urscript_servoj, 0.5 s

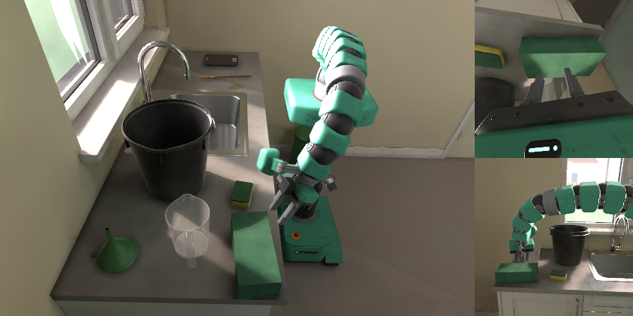R joints 43 20 -19 9 -5 22 64, 718 -308 158, 15 -40 -90, 93 36 -1, 41. Torso joints 438. Camera 1252 -432 799, -76 1 -65, -1 100 3
servoj([0.7463, 0.3486, -0.3300, 0.1615, -0.0896, 0.3812, 1.1086])
rq_move(161)
set_torso([0.438])

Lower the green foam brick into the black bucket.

servoj([0.8598, 0.3784, -0.2919, 0.1558, -0.1354, 0.3471, 0.9686])
rq_move(240)
